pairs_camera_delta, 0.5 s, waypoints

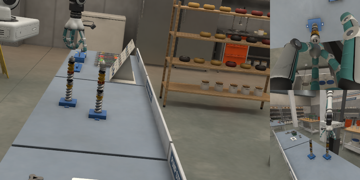R -330 -235 2113, -13 96 25, -85 2 -53, 24, tips 0 -19 146, 89 -29 145, 13 16 146, -11 17 144, -89 -29 145. Base. Camera 677, 13 -96 -25

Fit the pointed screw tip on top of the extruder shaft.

position x=-3 y=+32 z=+7 rotation rx=+0.0 ry=+0.1 rz=+0.0 grip=-16 thumb thumb_x=+1 thumb_y=+28 thumb_z=-20 index index_x=+0 index_y=+0 index_z=+0 middle middle_x=-16 middle_y=-23 middle_z=-18 ring ring_x=+13 ring_y=-20 ring_z=-14 little little_x=-1 little_y=+0 little_z=+0 | base forward=+0 left=+0 turn_left=+0.0
